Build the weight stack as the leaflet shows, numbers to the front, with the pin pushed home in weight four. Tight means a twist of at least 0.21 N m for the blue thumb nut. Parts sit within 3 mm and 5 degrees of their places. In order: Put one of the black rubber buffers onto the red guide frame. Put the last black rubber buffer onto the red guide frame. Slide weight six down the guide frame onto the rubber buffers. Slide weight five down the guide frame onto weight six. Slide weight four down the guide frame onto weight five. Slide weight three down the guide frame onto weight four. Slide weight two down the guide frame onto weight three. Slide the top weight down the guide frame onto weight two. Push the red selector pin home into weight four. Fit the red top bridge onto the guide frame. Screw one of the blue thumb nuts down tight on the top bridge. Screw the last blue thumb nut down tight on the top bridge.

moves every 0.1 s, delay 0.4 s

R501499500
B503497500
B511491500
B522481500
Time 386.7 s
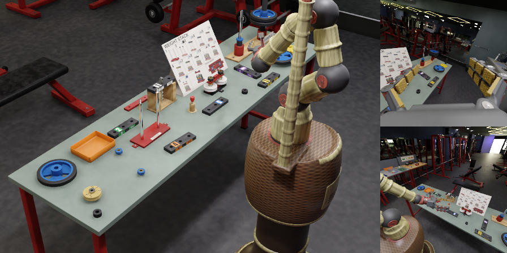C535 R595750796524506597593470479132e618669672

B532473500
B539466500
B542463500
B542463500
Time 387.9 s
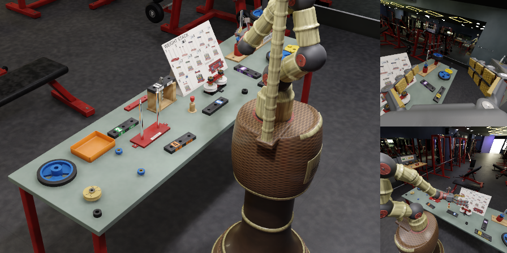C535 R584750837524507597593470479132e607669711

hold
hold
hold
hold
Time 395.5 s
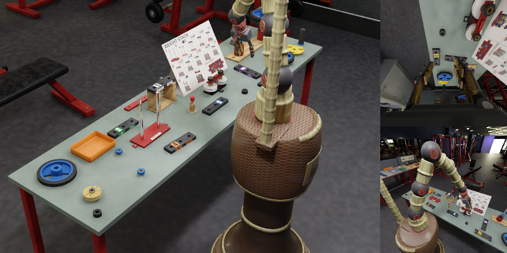C535 R578799858525589539416500554058e584660765

R500520498e499523502
R501520498e498523502
R500519499e499522501
R500519498e499523502
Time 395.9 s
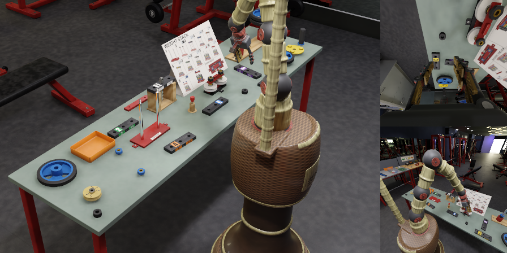C535 R578810859525589539416500554058e583670766

R500518498e499522501
R501519499e499522502
R501520499e499523503
R500521499e498523503
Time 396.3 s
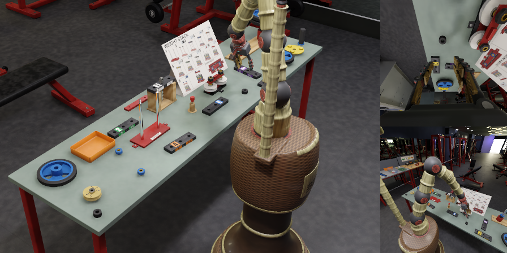C535 R578819858525589539416500554058e583679766

R500520498e499522502
R500518498e499522501
R501518498e499522501
R501519499e499522502
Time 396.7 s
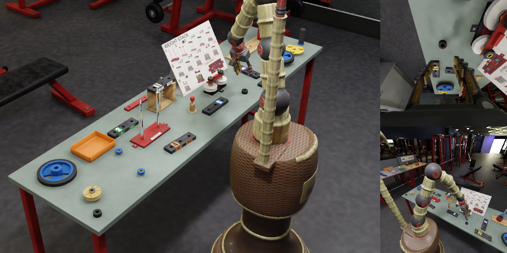C535 R578828858525589539416500554058e583688766

R500519499e499522502
R500518499e499522501
R500515499e500521498
R500510499e500517498
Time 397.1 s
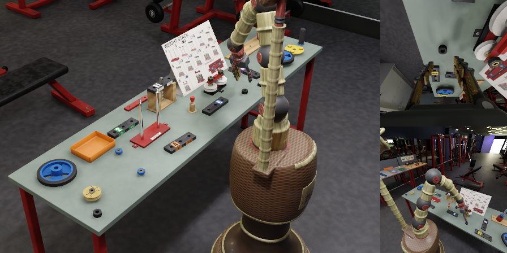C535 R578836858525589539416500554058e583696766

R500504499e500509499
hold
hold
hold
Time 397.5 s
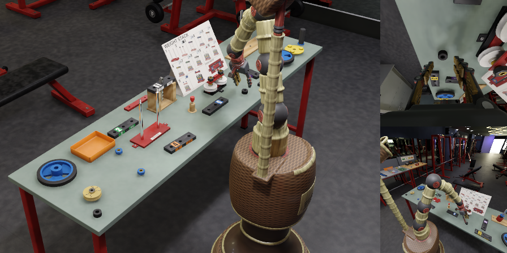C535 R578843858525589539416500554058e584705765

hold
R503506500500500500494
R505513502501500500489
R506517503
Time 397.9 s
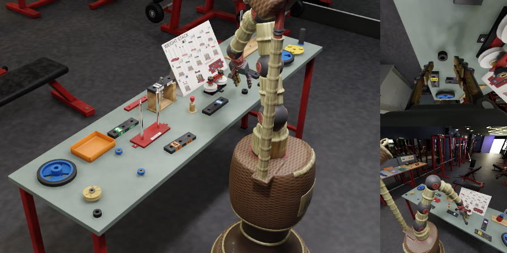C535 R578844858525589539416499554058e584705765

R505514504501500500485
R504512503
R504510503
hold
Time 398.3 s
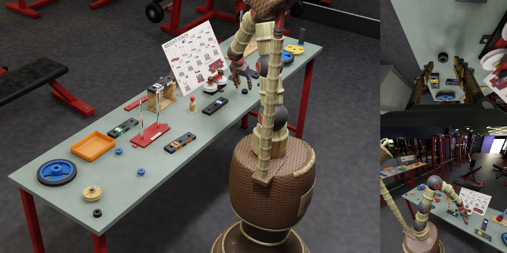C535 R579848860525588540416499554058e583707769

R501501500500500500500
hold
R500498498500500500481
R500498499
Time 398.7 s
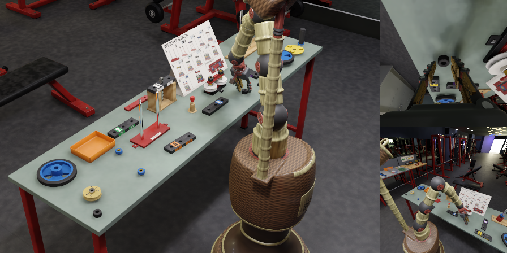C535 R581853861525588540416499554043e582709773

hold
hold
hold
hold
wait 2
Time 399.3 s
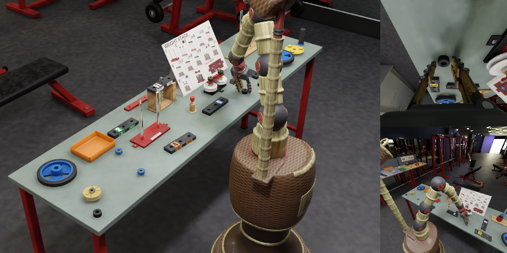C535 R581853861525588540416499554038e582709773

hold
hold
R500498498500500500494
hold
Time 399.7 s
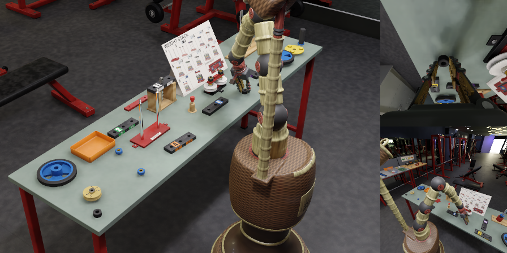C535 R581853861525588540416499554030e582709773

hold
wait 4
R501499499
R501499500
hold
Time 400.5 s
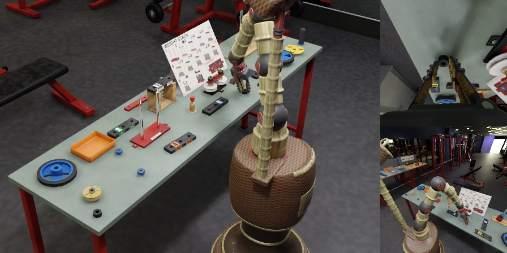C535 R581853861525588540416499554029e582709773

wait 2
R499488498
R497477496500499500500
R489468489500497500500
R480467480500494500500
R468465472500491500500
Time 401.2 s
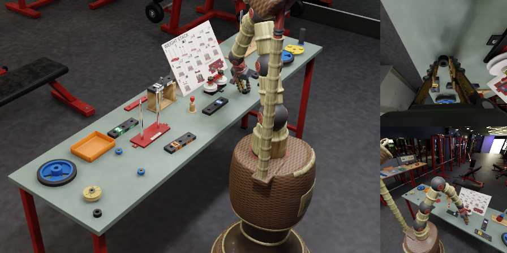C535 R581853861525588540416499554029e583709773

R460464465500488500500
R456464462500487500500
R456464461499486500500
R456463461499486500500
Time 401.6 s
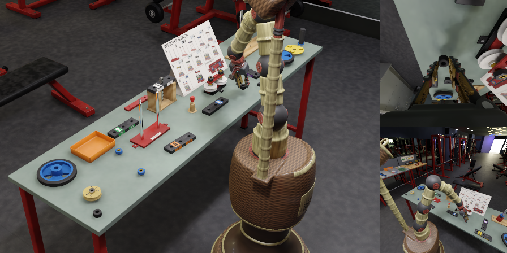C535 R575841856523588542413499549029e584703758

R456463461499487501500
R455463461499487501500
R455464462499486501500
R455464462499486500500
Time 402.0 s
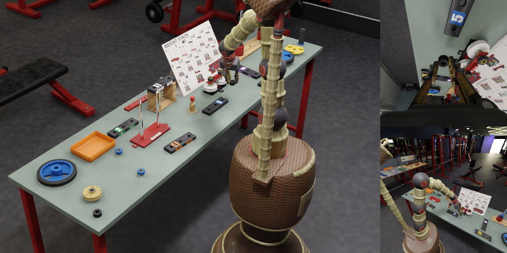C535 R557826841515588546405500532029e589698739

R455464462499486500500
R454466461499486501500
R454469460499486501500
R452473459499486501500
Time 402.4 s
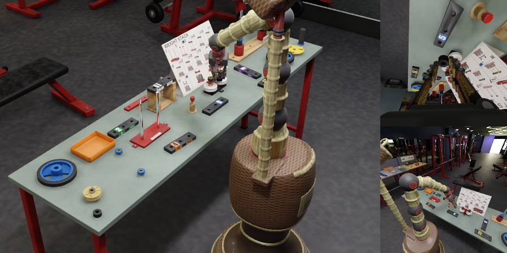C535 R539812825506588548401500513029e597697726

R451477458499486500500
R450481457499486500500
R449484456499486500500
R449488455499486501500
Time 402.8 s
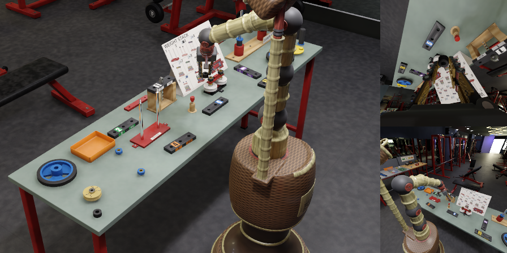C535 R520798808497588548400500494029e602697723

R449491455499486501500
R449493456499486501500
R449493456499486501500
R448494455499486501500
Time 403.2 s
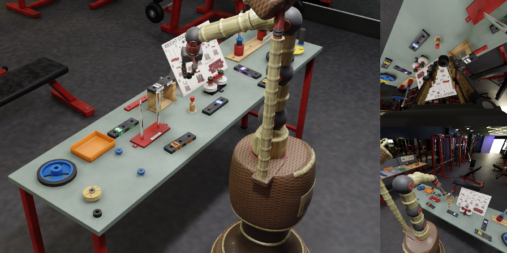C535 R499791790489588547403501475029e599697725

R448494455499486501500
R449494456499486501500
R452494458499487501500
R461497465499489501500
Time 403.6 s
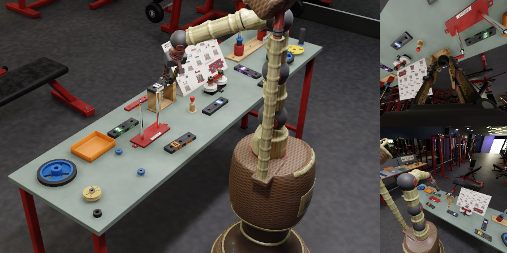C535 R477788772480588543410501457029e588697727

R471502474499492501500
R483509484499495501500
R491512492500497501500
R498510497
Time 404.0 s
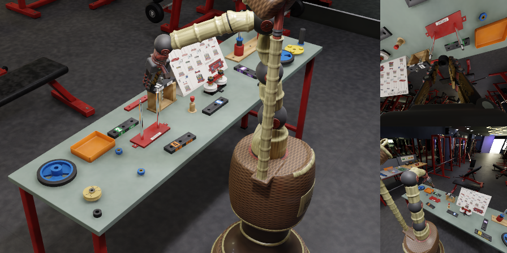C535 R457786754473588538419501441029e576699726

hold
hold
R501497501
hold
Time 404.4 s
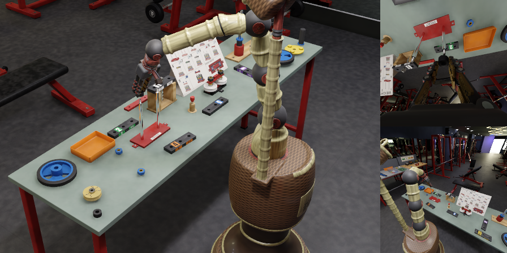C535 R449791748470588536423500436029e571700725

hold
hold
hold
hold
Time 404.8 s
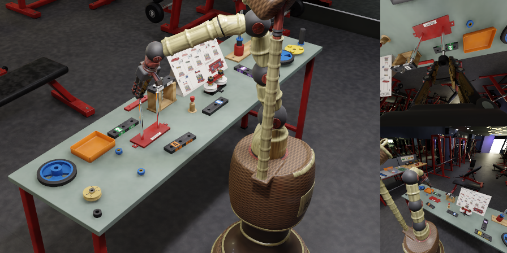C535 R449791748469588536423500436029e571700725

hold
R503499502
hold
hold
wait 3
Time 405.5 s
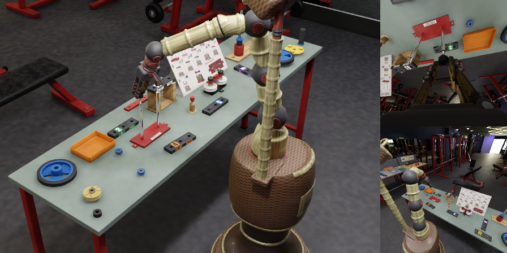C535 R450791748469588536423500436029e571700725

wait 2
R501505499
R501512499
R502517499
R502518500
R502519500
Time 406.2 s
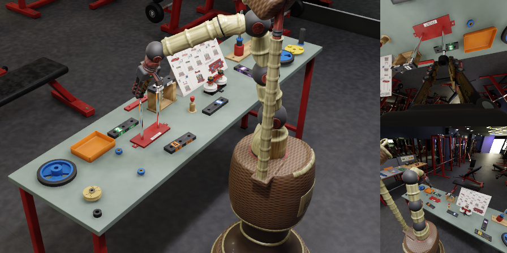C535 R450791748469588536423500436029e571700725

R502521501
R502533500
R502544501
R502548501
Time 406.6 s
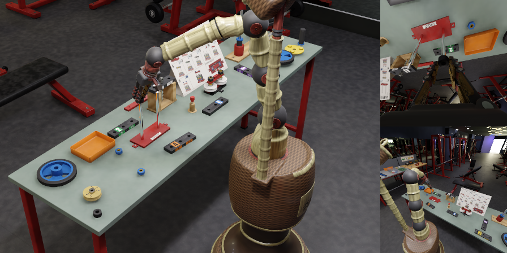C535 R450799748470588536423500436030e569701725

R503548501
R504549501
R503548501
R503548501
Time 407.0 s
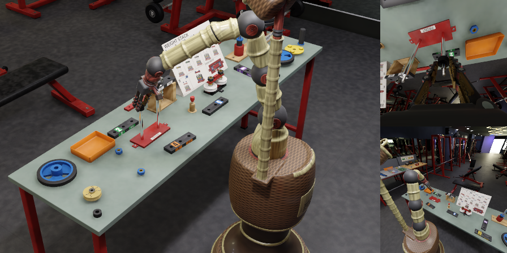C535 R449813748470588536423500436031e562703725

R503545501
R503536501
R503526501
R503518501
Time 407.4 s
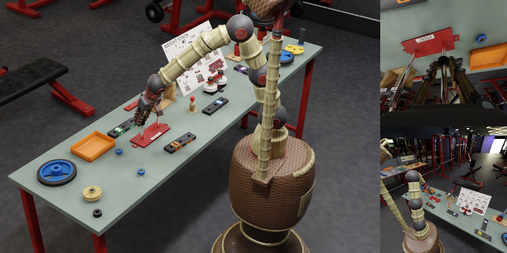C535 R449833747469588536423500436030e551708725

R503512502
R503507502
hold
hold
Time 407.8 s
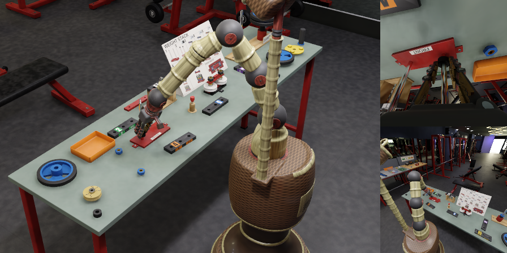C535 R449847747468588536424499435030e544712724

hold
R503500501500500499517
hold
hold
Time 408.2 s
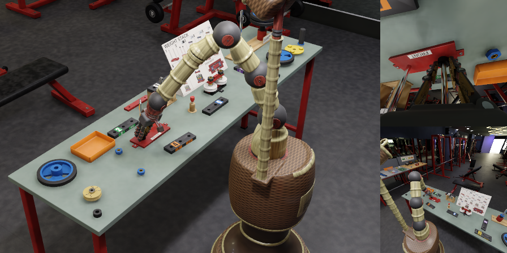C535 R449850747469588536424499435030e543712724

hold
hold
hold
hold
hold
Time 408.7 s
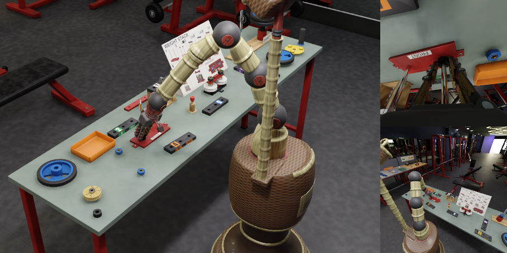C535 R449850747469588535424499435032e543712725

R502497500
R505488496
R509479488499499501500
R513473472494493502503
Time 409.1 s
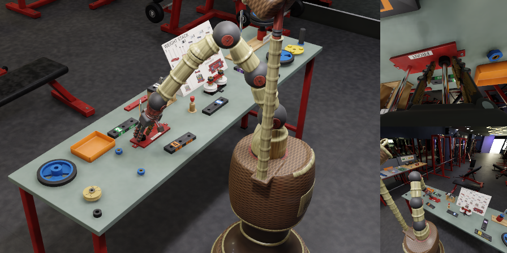C535 R450850748470588536424500435047e542713724

R518476457487487503506
R518482446484483503500
R517489440485481501508
R513494437489479499500
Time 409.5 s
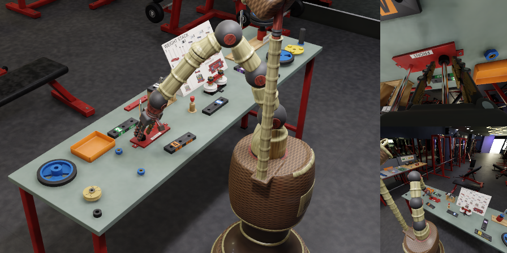C535 R452845744468588534425498434047e550709723

R510495436493479499500
R506496435496480500500
R503496435498481501500
R497497436500481501500
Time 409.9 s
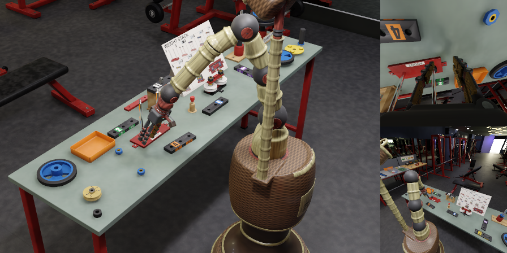C535 R459839722461592508443483420055e562703722

R492498436501481502503
R486499437501481504500
R482499438501481505500
R477500440501481505500
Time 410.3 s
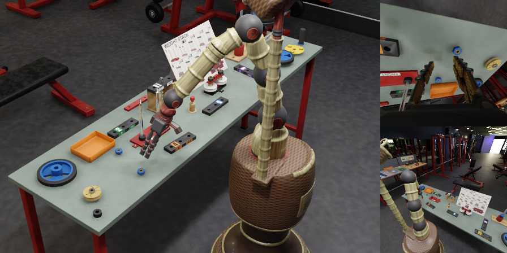C535 R461838695460592494467480408055e562704716

R473501441502482505500
R469503444504482504500
R465504447505482503500
R461506450506482504500
